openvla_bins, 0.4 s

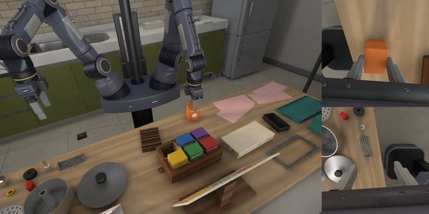R -424 8 634, 7 81 58, -34 -53 78, 76. L 163 -7 873, 7 80 59, 19 57 -80, 44. Base. Camera 599, -7 -81 -58

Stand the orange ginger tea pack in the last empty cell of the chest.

128 128 128 128 128 128 176 123 90 96 128 128 128 79 128 128 128
